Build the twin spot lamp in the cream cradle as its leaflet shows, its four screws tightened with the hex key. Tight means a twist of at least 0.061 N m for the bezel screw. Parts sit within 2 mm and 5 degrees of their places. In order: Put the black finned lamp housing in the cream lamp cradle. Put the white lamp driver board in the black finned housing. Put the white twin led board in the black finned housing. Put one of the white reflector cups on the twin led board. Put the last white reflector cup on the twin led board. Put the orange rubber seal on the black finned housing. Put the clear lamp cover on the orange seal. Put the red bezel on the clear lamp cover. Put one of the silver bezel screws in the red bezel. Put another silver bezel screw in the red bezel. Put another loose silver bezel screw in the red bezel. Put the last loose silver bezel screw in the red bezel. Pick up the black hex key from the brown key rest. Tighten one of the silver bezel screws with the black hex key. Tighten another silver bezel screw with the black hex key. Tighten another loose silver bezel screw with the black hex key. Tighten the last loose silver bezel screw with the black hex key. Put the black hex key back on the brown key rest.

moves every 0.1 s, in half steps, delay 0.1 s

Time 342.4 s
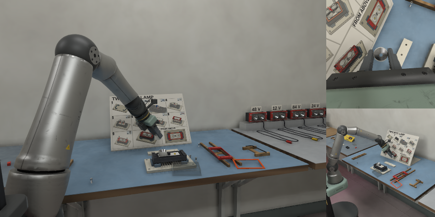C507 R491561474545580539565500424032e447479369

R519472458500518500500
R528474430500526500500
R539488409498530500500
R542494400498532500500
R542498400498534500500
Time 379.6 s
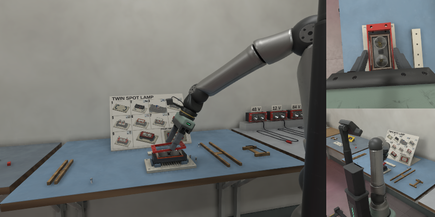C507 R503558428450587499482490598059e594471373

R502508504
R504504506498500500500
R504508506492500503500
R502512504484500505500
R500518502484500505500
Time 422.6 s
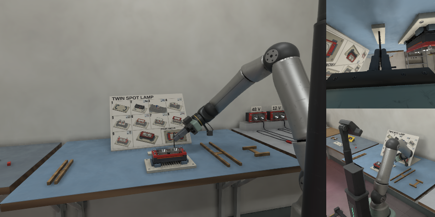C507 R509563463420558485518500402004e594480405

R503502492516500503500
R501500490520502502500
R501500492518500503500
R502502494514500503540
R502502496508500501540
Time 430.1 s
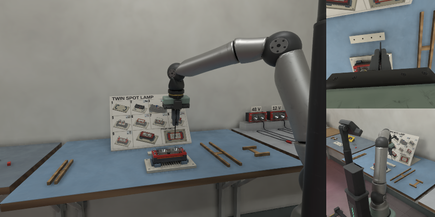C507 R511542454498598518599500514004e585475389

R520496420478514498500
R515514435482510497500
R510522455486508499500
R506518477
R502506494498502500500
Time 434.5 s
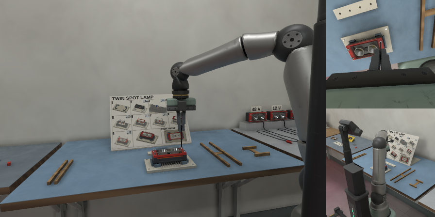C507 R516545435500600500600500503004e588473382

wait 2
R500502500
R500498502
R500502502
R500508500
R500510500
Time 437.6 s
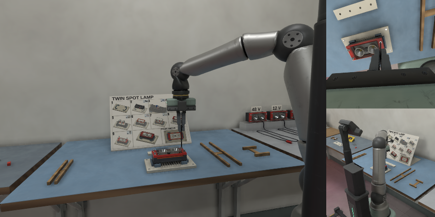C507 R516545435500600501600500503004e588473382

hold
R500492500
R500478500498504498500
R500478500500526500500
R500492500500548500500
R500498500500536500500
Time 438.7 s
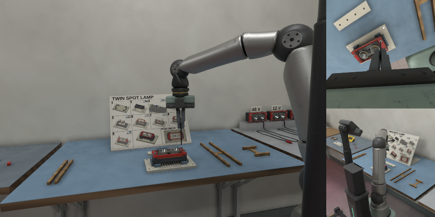C507 R515543435500600500598500479004e588473382

R500516500
hold
hold
R500502500500544500500
R500502500500588500500
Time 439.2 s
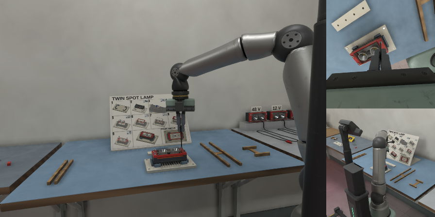C507 R516546435500600500597500474004e588473383

R500502500500602500500
R500502500500604500500
R500502500500604500500
R500502500500604500500
R500502500500604500500
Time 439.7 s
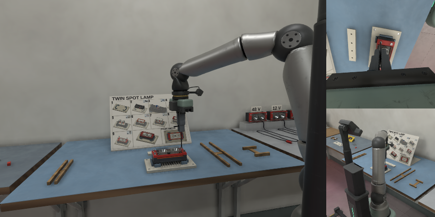C507 R516546435500600500534500406004e587473382

R500502500498604500500
R500502500498604500500
R498502500500604500500
R498502500500604500500
R500502500500602500500
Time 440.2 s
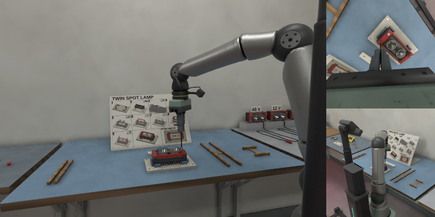C507 R516546435500600500440500420004e586473381

R500502500500602500500
R500502500500604500500
R500502500500604500500
R500502500500604500500
R500502500500604500500
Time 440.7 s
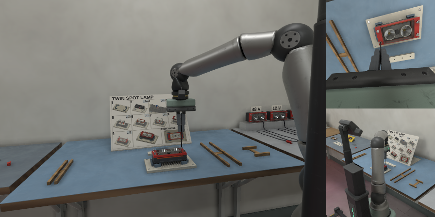C507 R516546435500600500400500505004e586473381

R500502500500604500500
R500502500500604500500
R500502500500604500500
R500502500500604500500
R500502500500604500500
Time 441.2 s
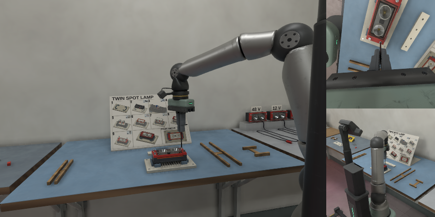C507 R516546435500600500449500586004e585473380

R500502500500602500500
R500502500500596500500
R500496500502560500500
R500490500502514500500
R500490500500458500500
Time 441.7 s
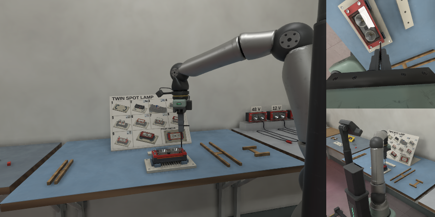C507 R516545435500600500521500598004e585473379

R500496500500414500500
R498502500500396500500
R498502500498392500500
R500500500498392500500
R500500500500394500500
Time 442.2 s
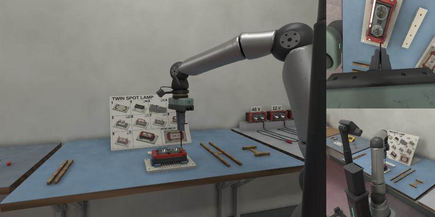C507 R515545436500600500440500580004e585473380

R500500500500394500500
R500500500500392500500
R500500500500392500500
R500500498500392500500
R500500500500392500500
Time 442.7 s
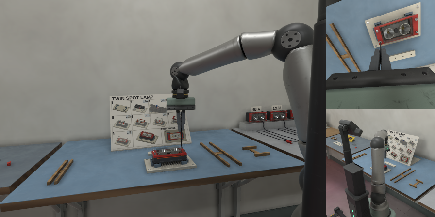C507 R515545435500600500400500491004e586473380

R500500500500392500500
R500500500500394500500
R500500500500394500500
R500500500500392500500
R500500500500392500500
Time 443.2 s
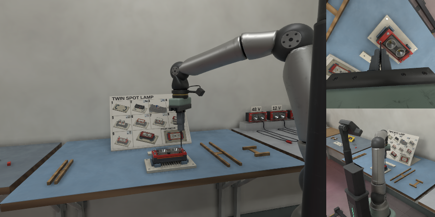C507 R515545435500600500456500410004e587473381

R500500500500392500500
R502500500500392500500
R500500500500392500500
R500500500500392500500
R500500500500392500500
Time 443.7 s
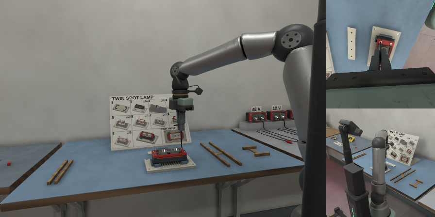C507 R515545435500600500555500417004e587473382

R500500500500392500500
R500500500500392500500
R500500500500392500500
R500500500500392502500
R500500500500400502500
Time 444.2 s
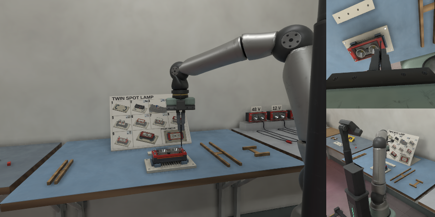C507 R515545435501600500600500505004e588473383

R500506500500438500500
R500512500
R500510500
R500504500500500500500
hold
hold
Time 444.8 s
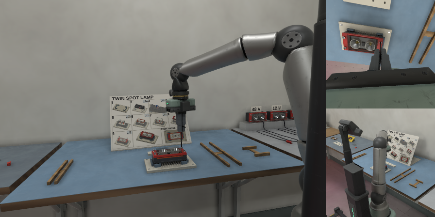C507 R516546435500600500591500541004e588473384

R500502500500546500500
R500502500500592500500
R500502500500608500500
R500502500500608500500
R500502500500608500500
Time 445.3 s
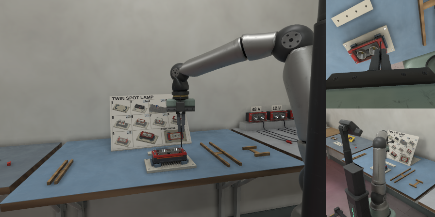C507 R516546435500600500598500478004e588473383

R500502500500610500500
R500502500500610500500
R500502500500610500500
R498502500500608500500
R498502500498608500500
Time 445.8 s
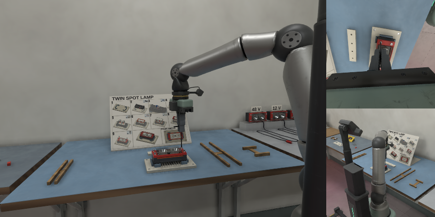C507 R516546435500600500532500405004e587473382

R498502500498608500500
R500504500500610500500
R500502500500610500500
R500502500500610500500
R498502500500610500500
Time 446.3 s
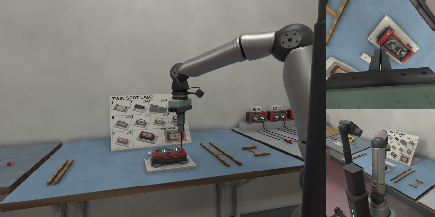C507 R516546435500600500436500423004e586473381

R500502500500610500500
R500502500500608502500
R500502500500608502500
R498502500500610500500
R498502500500608500500
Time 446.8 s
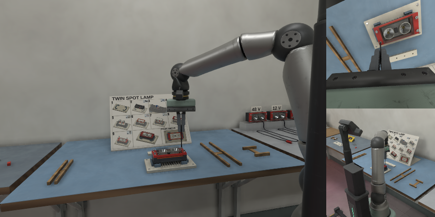C507 R516546435500600500401500516004e586473380

R500502500500608500500
R500502500500610500500
R500502500500608500500
R500502500500608500500
R500502500500610502500
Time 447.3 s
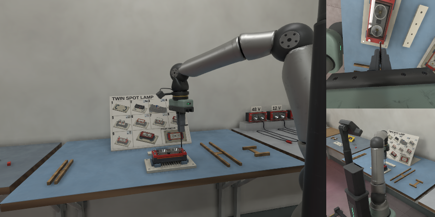C507 R516546435500600500462500593004e585473380

R500502500500600500500
R498496500500562500500
R498490500500516500500
R500490500500458502500
R500494500500414502500
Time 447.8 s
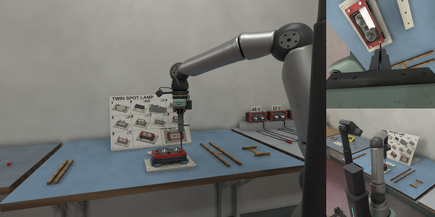C507 R515545435500600500514500599004e585473379

R500500500500396500500
R500502500500394500500
R500500500500392500500
R500500500500392500500
R500500500500392500500
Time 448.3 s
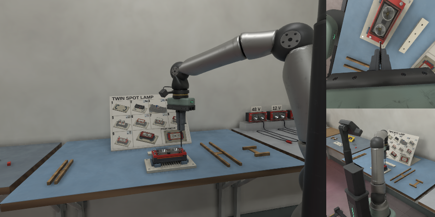C507 R515545435500600500424500565004e586473380

R500500500500392500500
R500500500500392500500
R500500500500392500500
R500500500500392500500
R500500500500392500500
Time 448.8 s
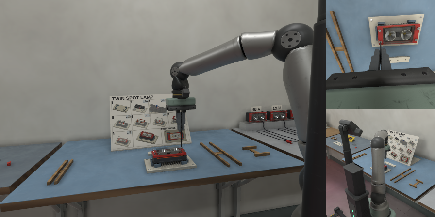C507 R515545435500600500405500469004e586473381

R500500500500394500500
R500500498500394500500
R500500500500392500500
R500500500500392500500
R500500500500392500500
